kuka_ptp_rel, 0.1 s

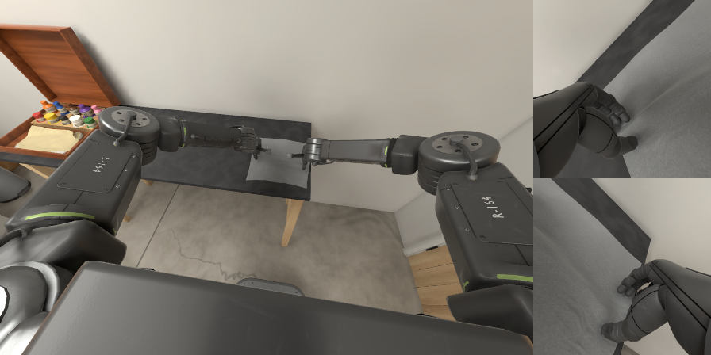R joints 84 19 -119 78 -135 49 -90, 617 -78 853, 1 0 -100, 100 -3 1, 47, tips 12 10 105, 17 67 106, 3 72 105, -11 65 102, -23 66 91. L joints 83 26 -117 77 46 -42 79, 630 124 853, 1 0 -100, -100 3 -1, 22, tips 13 -23 104, 18 -55 105, 3 -62 106, -11 -51 102, -23 -52 92. Torso joints 766. Base. Head 8 55. Camera 125 10 1425, 57 8 -82, 14 -99 0

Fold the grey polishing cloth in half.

R: PTP_REL {A1 0.36, A2 0.09, A3 0.10, A4 -0.09, A5 0.55, A6 -0.04, A7 -0.54}
R: GRIP(43.3)
L: PTP_REL {A1 0.02, A2 0.05, A3 0.00, A4 0.12, A5 -0.08, A6 -0.05, A7 0.08}
L: GRIP(20.3)
